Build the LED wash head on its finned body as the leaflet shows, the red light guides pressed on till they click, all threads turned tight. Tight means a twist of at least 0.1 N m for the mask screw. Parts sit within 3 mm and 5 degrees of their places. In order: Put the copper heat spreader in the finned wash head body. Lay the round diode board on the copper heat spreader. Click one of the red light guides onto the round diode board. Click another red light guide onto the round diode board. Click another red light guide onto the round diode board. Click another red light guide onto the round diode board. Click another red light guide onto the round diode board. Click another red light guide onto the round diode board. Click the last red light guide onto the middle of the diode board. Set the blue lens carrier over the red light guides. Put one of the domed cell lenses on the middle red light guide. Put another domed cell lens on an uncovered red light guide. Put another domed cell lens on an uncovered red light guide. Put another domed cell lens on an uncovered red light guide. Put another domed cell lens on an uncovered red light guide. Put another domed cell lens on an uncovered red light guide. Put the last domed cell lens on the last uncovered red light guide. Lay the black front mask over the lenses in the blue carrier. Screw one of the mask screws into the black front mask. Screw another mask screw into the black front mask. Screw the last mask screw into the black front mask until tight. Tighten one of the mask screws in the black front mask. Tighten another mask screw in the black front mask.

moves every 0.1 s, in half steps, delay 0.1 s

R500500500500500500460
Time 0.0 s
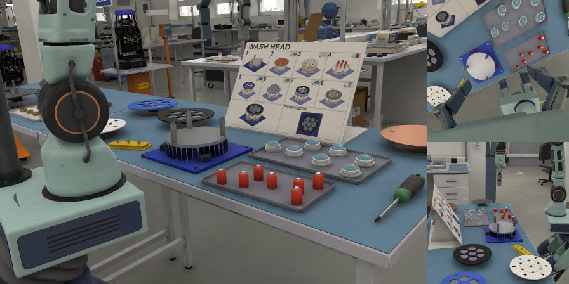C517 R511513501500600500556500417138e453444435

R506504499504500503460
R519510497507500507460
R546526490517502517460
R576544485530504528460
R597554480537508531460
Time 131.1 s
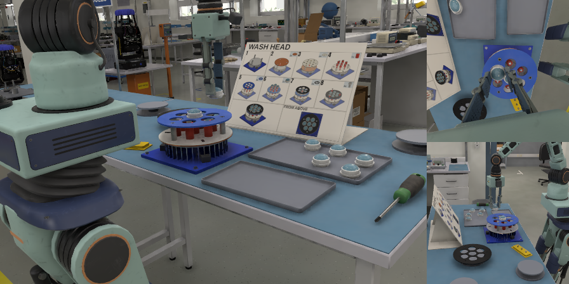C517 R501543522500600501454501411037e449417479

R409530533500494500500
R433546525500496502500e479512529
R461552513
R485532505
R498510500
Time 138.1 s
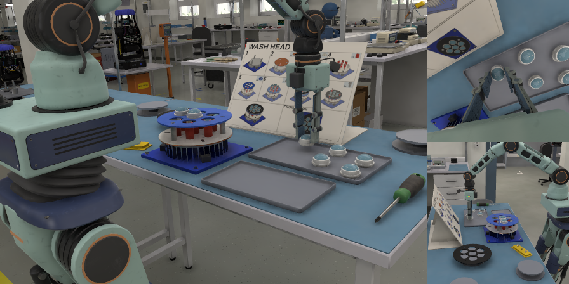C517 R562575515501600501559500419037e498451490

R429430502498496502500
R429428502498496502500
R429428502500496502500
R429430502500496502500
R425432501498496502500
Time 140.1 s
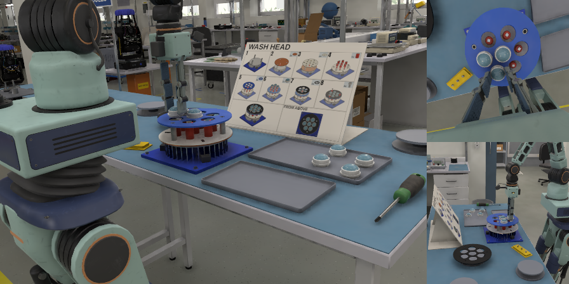C517 R478554518500600500571500430037e449414472

hold
hold
R500500500
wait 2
R500504500
R500510500
R500512500
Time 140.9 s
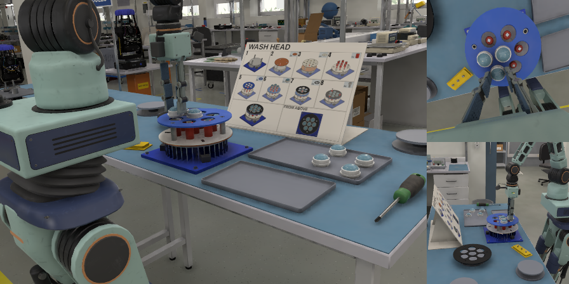C517 R478554517500600501571500430037e449415472

R500512500
R500510500
R500506500
R500502500
R500502500
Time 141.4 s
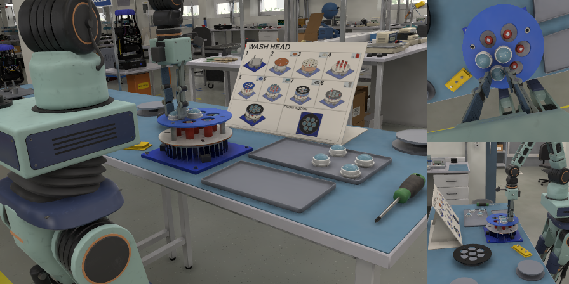C517 R478557517500600501571500430037e450415474

hold
hold
R500502500500500500510
R500502500500498500507
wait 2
R502486500
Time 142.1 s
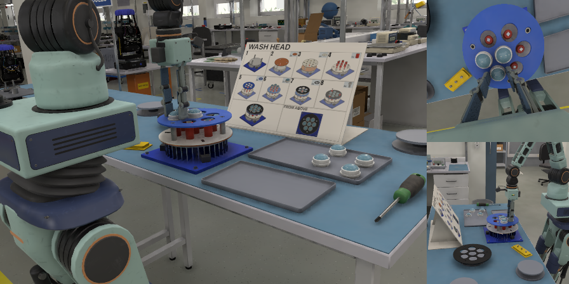C517 R478557517500600501572500430044e450416474

R504462499
R517452493500502500504
R539460485
R567474475
R589490469
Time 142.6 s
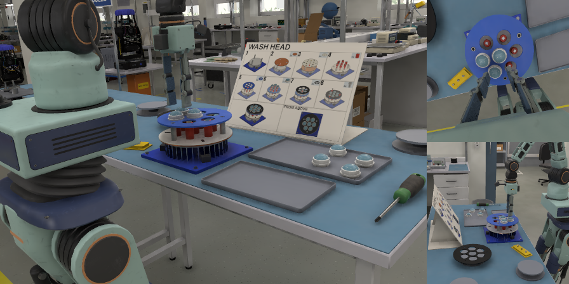C517 R482548516500600501571500430049e448413467

R598500464
R598502462
R596500464
R598500464
R598500462e542518517
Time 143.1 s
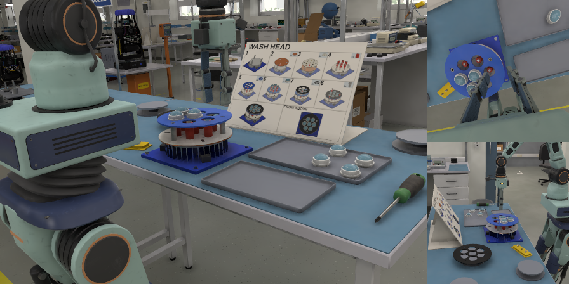C517 R508547506500600501571501430048e458415469

R600500463
R597502466
R598510464
R591526465
R580548469
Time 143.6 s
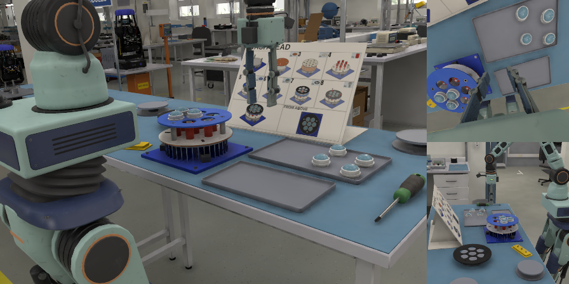C517 R535548496499600501571501430048e472422473

R576564473
R572570474
R569572476
R567574475
R558564480
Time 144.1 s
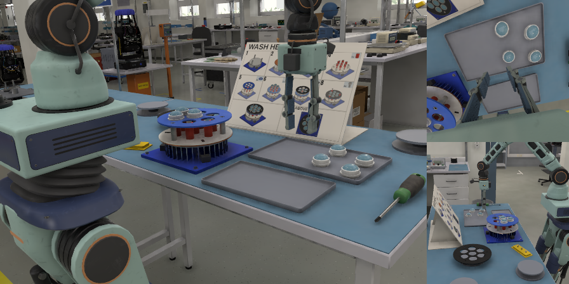C517 R556565488499600500571501430048e493436476

R541544485
R524522492
R509508497
hold
hold
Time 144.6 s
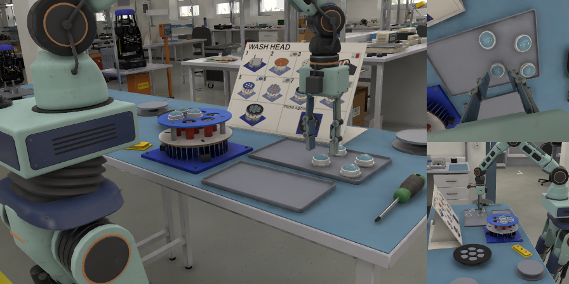C517 R566575485500600501571501430048e502446475

hold
hold
R500510500
R498522500
R498526500
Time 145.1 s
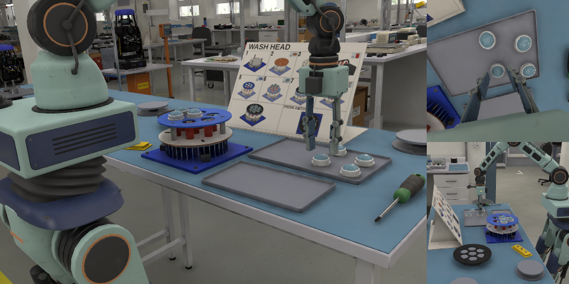C517 R566576485500600501571500430048e503446475

R498524500
R500514500
hold
R500500500
R500500500500498500483
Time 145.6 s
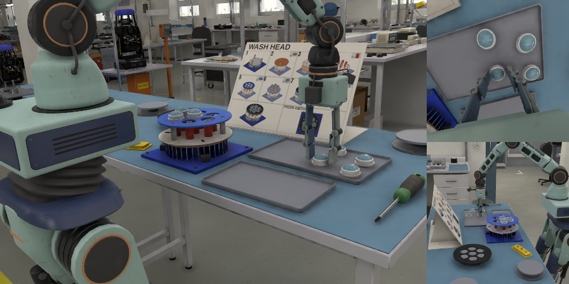C517 R566581485500600501571500430048e504449476

hold
hold
hold
hold
hold
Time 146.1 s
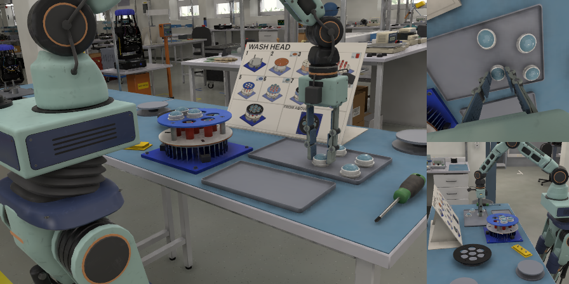C517 R566581485500600501572500430038e504449475

R500500500500502500492
hold
hold
hold
hold
R489488506
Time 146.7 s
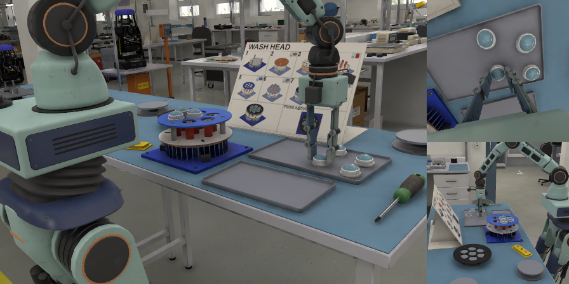C517 R566581485500600501571500430037e504449476

R477474516
R459450527
R445434535
R438426542
R438426542
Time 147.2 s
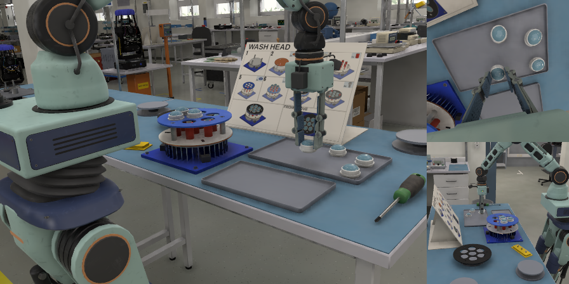C517 R558571490501600501571500430037e495439477

R438428540
R436430542
R429444548
R422464551
R417482555
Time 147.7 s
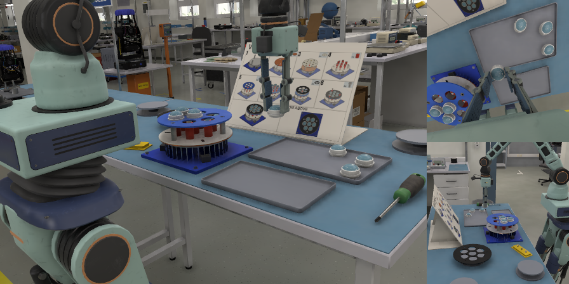C517 R539552502501600501571500430037e476425477

R415494556500498502500
R415500558e453490516
R415502556
R413500558
R415500556
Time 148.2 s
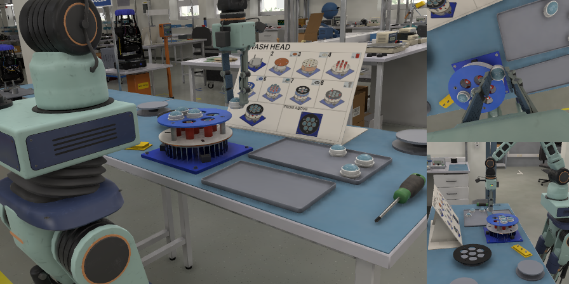C517 R515550518500600500572500430037e462421480

R417500555
R420502553
R440516538
R468528521
R488520508
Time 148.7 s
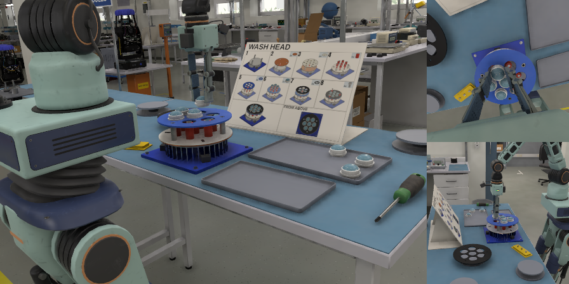C517 R494551531501600500572500430037e453420483

R498506502
hold
hold
hold
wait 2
R500504500
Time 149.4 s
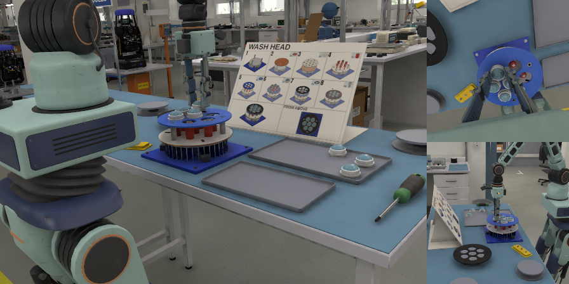C517 R492554533500600500572500430037e454421485

R500508502
R500512502
R500510500500502500500
R500510498
R500508500
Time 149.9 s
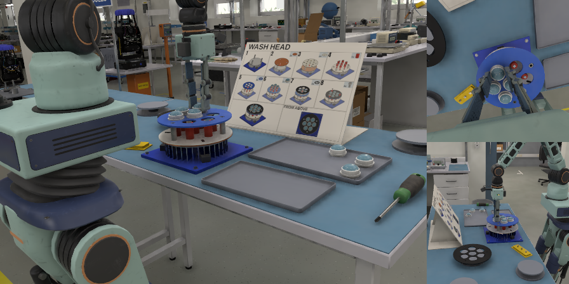C517 R492556533500600500571500430037e454422486

hold
hold
R500502500500500500510
R500502500500500500507
hold
hold
